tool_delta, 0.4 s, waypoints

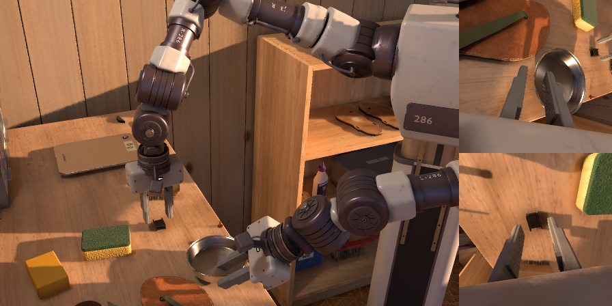R -151 641 870, 0 100 0, -91 0 -42, 38. L -14 630 680, -72 67 20, -4 -32 95, 25. Camera 1543, 0 48 88, 100 0 0

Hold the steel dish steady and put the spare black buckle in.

R501500521500501500463 L500499519501499500475
